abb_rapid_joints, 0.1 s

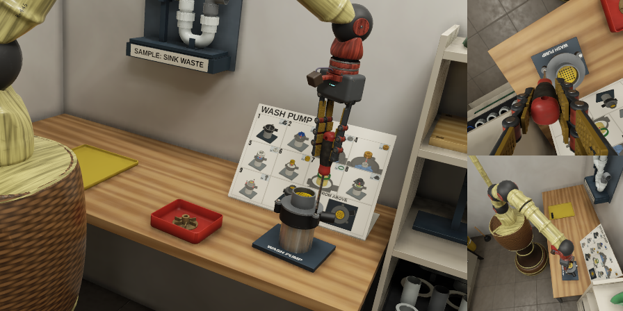R joints 53 32 22 67 0 59 -22, 453 -562 293, 0 0 -100, 52 86 0, 30. Torso joints 309. Base. Camera -635 -738 666, 88 32 -36, 38 -92 11
MoveAbsJ [53.2,31.7,22.2,66.7,0.2,59.3,-22.2], vmax, fine, tool0;
g_MoveTo 30.3;
Set_torso [308.9];
Set_base [0.0,0.0,0.0];

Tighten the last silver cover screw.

MoveAbsJ [53.3,32.0,22.2,66.6,0.2,59.2,-4.8], vmax, fine, tool0;
g_MoveTo 21.2;
